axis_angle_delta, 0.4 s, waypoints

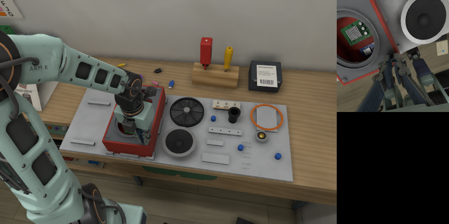R 327 -46 130, 0 0 -100, -19 -98 0, 7. Base. Camera -47 -259 862, 55 17 -82, 17 -98 -9

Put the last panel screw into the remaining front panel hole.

position: 0.1 0.0 -0.8; rotation: 0.76 -0.34 -0.56 0.3; gripper: 0.0
base: 0.0 0.0 0.0
